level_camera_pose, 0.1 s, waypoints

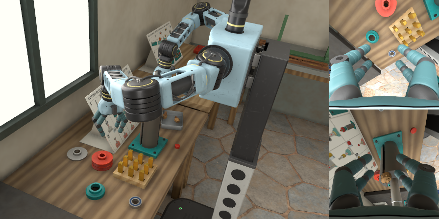R 46 698 1250, -10 98 -14, 81 0 -59, 45, tips 19 -30 131, 19 30 131, -19 30 131, -19 -30 131. L -131 672 903, 0 100 0, 88 0 47, 50, tips 19 33 131, 19 -33 131, -19 -33 131, -19 33 131. Base. Camera 954, 6 53 85, 99 -11 0
R512675562490598486581500441045t500500500i500500500m500500500r500500500 L467668476500600500588500547050t500500500i500500500m500500500r500500500 B500500500

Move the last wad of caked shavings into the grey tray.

R507671556492598480592500462045i500501500 L467668476500600500588500547051t500500499r500500499
